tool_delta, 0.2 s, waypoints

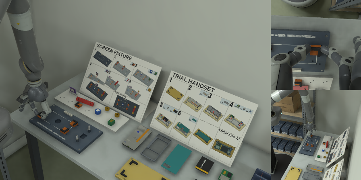R -392 913 1042, 1 100 0, -82 1 57, 23, tips 0 -25 176, 30 99 175, 0 22 178, -30 103 173. Base. Camera 964, 5 58 82, 100 -8 0

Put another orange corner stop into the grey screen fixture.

R501499501499495499486t500514495i500500500m500479492r500500500 B500500500
